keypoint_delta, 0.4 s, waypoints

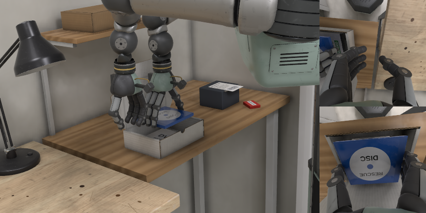R -15 521 1465, 0 100 0, -67 0 -74, 126, tips 0 -80 143, 23 76 145, 0 76 145, -23 77 145. L -121 476 1299, -4 100 2, -66 -1 -75, 30, tips 0 24 145, 23 -23 146, 0 -24 147, -23 -23 147. Base. Camera 616, -2 32 95, 100 6 0

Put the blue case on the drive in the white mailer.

R496528501497501497503501503t500516506i500492503m500487504r500493503 L499500500500501499500501499t500500500i500500500m500500500r500500500 B500500500
